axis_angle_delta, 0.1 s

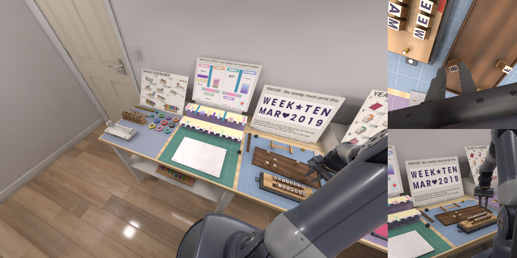R 474 -273 49, 0 0 -100, 80 60 0, 24. Base. Camera 16 180 686, 65 24 -72, 35 -94 0

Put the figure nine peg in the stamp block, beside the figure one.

position: 0.1 -0.1 -0.8
base: 0.0 0.0 0.0
